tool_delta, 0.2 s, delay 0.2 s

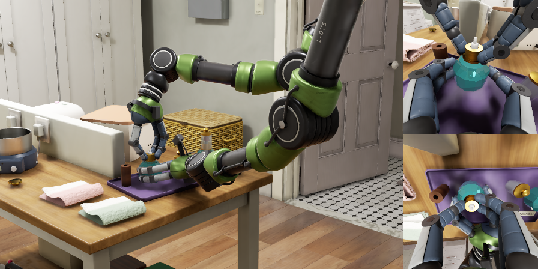R -144 454 1521, 2 100 1, 72 -2 69, 16, tips 0 -17 145, 12 15 146, -12 17 147. L -140 498 1518, -83 24 51, 53 0 85, 55, tips 0 37 146, 12 -35 146, -12 -35 147. Base. Camera 532, 0 26 97, 100 1 0

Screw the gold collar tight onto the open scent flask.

R498498500502500584486t500501500i500499500m500499500 L500500501500500500485t500483497i500515497m500516497 B500500500
